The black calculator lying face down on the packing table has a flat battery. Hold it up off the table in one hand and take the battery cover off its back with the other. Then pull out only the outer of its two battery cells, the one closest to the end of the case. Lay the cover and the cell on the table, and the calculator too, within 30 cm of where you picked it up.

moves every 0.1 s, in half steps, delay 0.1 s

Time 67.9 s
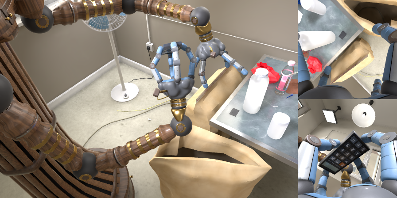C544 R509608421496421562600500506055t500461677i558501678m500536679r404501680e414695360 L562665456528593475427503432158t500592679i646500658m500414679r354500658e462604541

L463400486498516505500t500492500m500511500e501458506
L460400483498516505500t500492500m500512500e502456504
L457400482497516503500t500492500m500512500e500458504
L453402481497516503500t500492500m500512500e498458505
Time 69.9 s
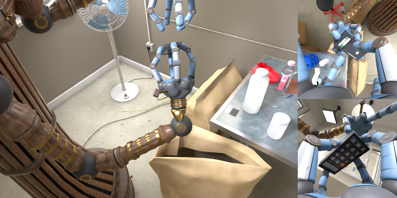C544 R510608421496421561600500506055t500461677i558501678m500536679r404501680e414695360 L510590425489590458401487498042t500534677i644500659m500472676r356500659e467572533

Lt500501500m500498501r499500499
Lt500502502i501500499m500492503r499500499
hold
Lr496500496
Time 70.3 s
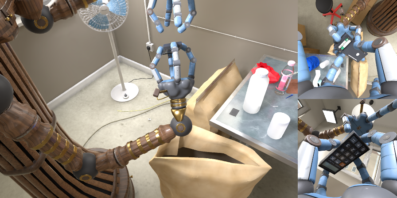C544 R509608421496421562600500506055t500461677i558501678m500536679r404501680e414695360 L510590425488590457401487499048t500535678i644500659m500467678r357500660e467572533

Li502500498m500498501r496500496
L497500497i504500497
L497500497r496500496
Li502500498
hold
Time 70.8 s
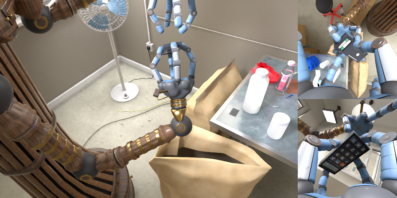C544 R509608421496421562600500506055t500461677i558501678m500536679r404501680e414695360 L510590425488590457401487499050t500535678i646500658m500465679r357500660e467572533

hold
L499506494
L503514488
L506522480
L509524476
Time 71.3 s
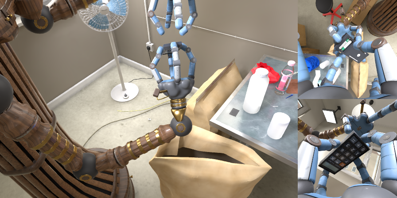C544 R509608421496421562600500506055t500461677i558501678m500536679r404501680e414695360 L511592423488590457401487499050t500535678i646500657m500465679r357500660e468574531

L508522479
L504516483
L500508491
hold
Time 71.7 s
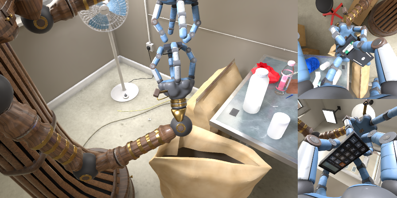C544 R510608421496421561600500506055t500461677i558501678m500536679r404501680e414695360 L513597419488590458401486499050t500535678i646500657m500465679r357500660e470576529

hold
hold
hold
L494500501
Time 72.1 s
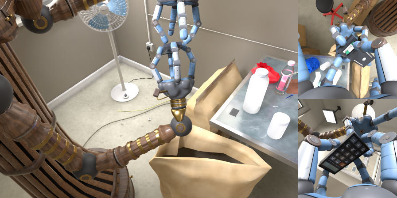C544 R509608421496421562600500506055t500461677i558501678m500536679r404501680e414695360 L513597419488590457401487499050t500535678i646500657m500465679r357500660e470576529

L489502500
L491504500
L497504497
L498504495
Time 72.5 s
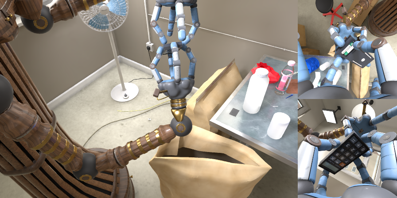C544 R509608421496421562600500506055t500461677i558501678m500536679r404501680e414695360 L512598419489590457401487499050t500534678i646500657m500465679r357500660e469577529

L498502495
L500502496
Lt500501501
L499500498
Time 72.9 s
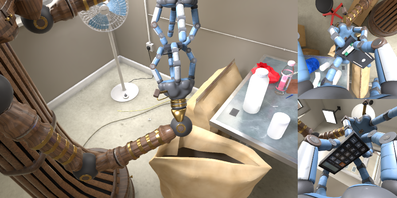C544 R510608421496421561600500506055t500461677i558501678m500536679r404501680e414695360 L512598418488590458401486499050t500535679i646500657m500465679r357500660e470577529

L499500498
L501500497
hold
Rt499526487i455502482m502457474r553503498 L501500497t500499500
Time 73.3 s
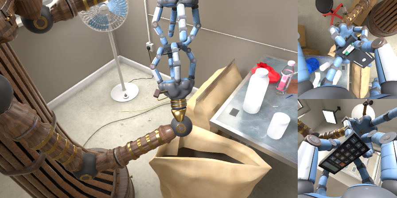C544 R510608421496421561600500506055t500461677i558501678m500536679r404501680e414695360 L513598419488590457401486499051t500536679i646500657m500465679r357500660e470577529

hold
L499500498
L501502497t500498499
Lt500497499
hold
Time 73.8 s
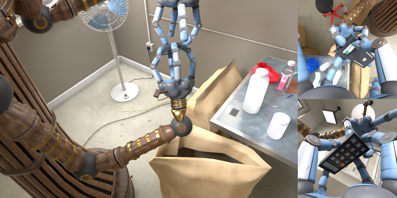C544 R510608421496421561600500506055t500461677i558501678m500536679r404501680e414695360 L514598419488590457401486499051t500536679i646500657m500465679r357500660e470577528

Rt499526487m502456473 Lt500499499
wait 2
Lm500506500r497500497
Lt500500501m500511500
Lt500500501m500509500
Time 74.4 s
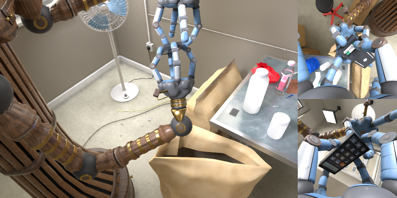C544 R509608421496421561600500506055t500461677i558501678m500536679r404501680e414695360 L514598418488590457401487499049t500536679i646500657m500467679r357500660e470577528

Lt500496498i498500501m500503497r498500498
Lt500491496i493500506m500507494r501500501
Lt500485493i492500506m500513491r504500504
Lt500485493i492500506m500513492r507500506
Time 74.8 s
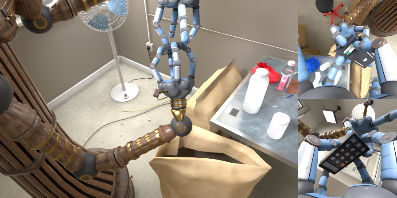C544 R510608421496421561600500506055t500461677i558501678m500536679r404501680e414695360 L514598418488590458401487499039t500534678i642500660m500476676r359500662e470577528

Li492500506r508500506
Li492500505m500511494r508500506
Li492500505r507500505
Li492500505r506500504
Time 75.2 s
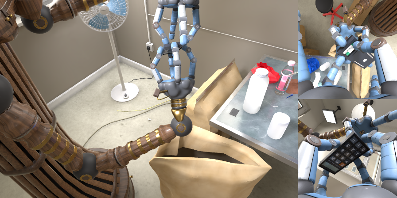C544 R510608421496421561600500506055t500461677i558501678m500536679r404501680e414695360 L514599418488590458401486499037t500534678i632500668m500477675r367500669e470577528

Li492500505r502500501
Li492500504r501500501
Li492500504r502500501
Li493500504r503500502
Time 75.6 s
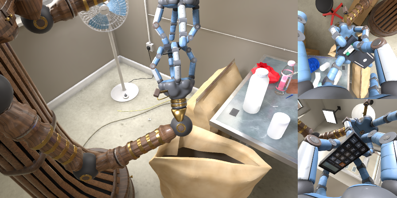C544 R510608421496421561600500506055t500461677i558501678m500536679r404501680e414695360 L514599418488590458401486499037t500533678i623500673m500477675r371500671e470577528

Lr502500501
Li496500503r502500501
hold
Li498500501r502500501
